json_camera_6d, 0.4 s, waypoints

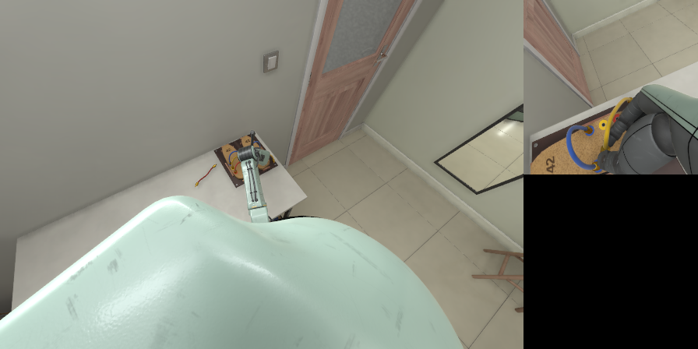R -35 -129 995, -38 -25 89, 86 24 44, 1, tips 20 42 148, 22 69 150, 8 54 76, -14 52 67. Base. Head 43 60. Camera 1721, 0 -50 -87
{"arm": {"position": [-0.035, -0.129, 0.995], "rotation": [0.326, -0.938, -0.121, 0.864, 0.243, 0.441], "gripper": 0.001, "thumb": [0.020, 0.042, 0.148], "index": [0.022, 0.069, 0.150], "middle": [0.008, 0.054, 0.076], "ring": [-0.014, 0.052, 0.067]}, "base": [0.000, 0.000, 0.000], "head": [0.742, 1.049]}

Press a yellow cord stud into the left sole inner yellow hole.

{"arm": {"position": [-0.050, -0.118, 1.019], "rotation": [0.114, -0.993, -0.017, 0.990, 0.112, 0.083], "gripper": 0.000, "thumb": [0.021, 0.060, 0.142], "index": [0.025, 0.050, 0.143], "middle": [0.008, 0.054, 0.076], "ring": [-0.014, 0.052, 0.067]}, "base": [0.000, 0.000, 0.000], "head": [0.742, 1.049]}
